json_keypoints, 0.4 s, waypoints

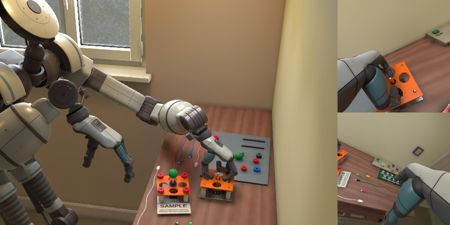R 618 -331 319, 0 0 -100, 100 0 0, 119, tips 21 -14 152, 30 130 154, 6 130 155. L 827 110 55, 2 -20 -98, -98 -21 2, 17, tips 25 -32 133, 26 -83 136, 9 -54 83. Base. Camera 1216 -1279 1059, -35 82 -45, 92 40 1
{"right": {"points": [618.0, -331.0, 438.7, 548.6, -331.0, 318.6, 687.6, -331.1, 318.7], "thumb": [21.3, -13.6, 151.9], "index": [30.0, 129.6, 153.6], "middle": [5.7, 130.2, 154.5]}, "left": {"points": [824.1, 133.9, 172.1, 808.6, 106.4, 54.9, 844.6, 114.2, 54.1], "thumb": [24.5, -31.5, 133.5], "index": [25.7, -83.2, 135.8], "middle": [8.5, -54.4, 82.7]}, "base": [0.0, 0.0, 0.000]}

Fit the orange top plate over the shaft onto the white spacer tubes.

{"right": {"points": [618.0, -330.9, 439.0, 548.5, -330.8, 319.0, 687.5, -331.0, 319.1]}, "left": {"points": [824.1, 134.0, 164.1, 810.2, 106.7, 46.9, 843.0, 113.8, 46.2], "thumb": [23.9, -33.3, 132.0], "index": [26.2, -79.3, 134.2], "middle": [8.5, -55.4, 82.0]}, "base": [0.0, 0.1, 0.000]}
